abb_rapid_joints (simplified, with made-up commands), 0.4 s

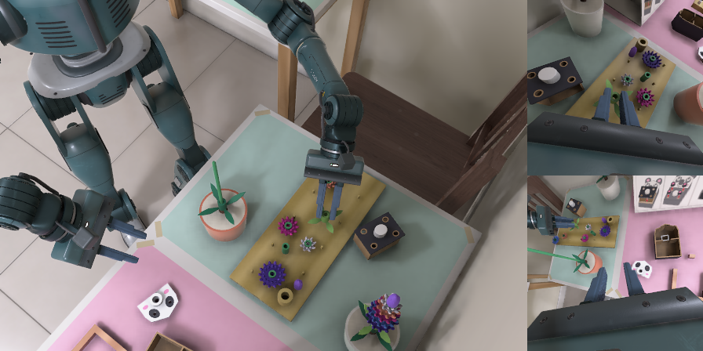R joints 54 28 -24 98 -115 97 5, 549 -142 225, 34 50 -79, 63 -75 -21, 30. L joints 44 35 -34 77 -111 62 -29, 630 213 68, 49 -49 -72, -71 -71 0, 16. Torso joints 424. Camera 942 -131 1041, -41 26 -88, 56 83 -2
T_ROB_R: MoveAbsJ [53.6,27.7,-24.3,97.9,-114.5,97.3,5.3], v10, fine, tool0;
T_ROB_R: g_MoveTo 30.4;
T_ROB_L: MoveAbsJ [44.0,35.1,-33.8,77.2,-111.4,62.4,-29.0], v10, fine, tool0;
T_ROB_L: g_MoveTo 16.2;
Set_torso [424.2];

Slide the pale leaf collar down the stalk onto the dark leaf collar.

T_ROB_L: MoveAbsJ [47.7,37.2,-34.7,92.6,-116.6,70.0,-10.3], v300, fine, tool0;
T_ROB_L: g_MoveTo 13.2;
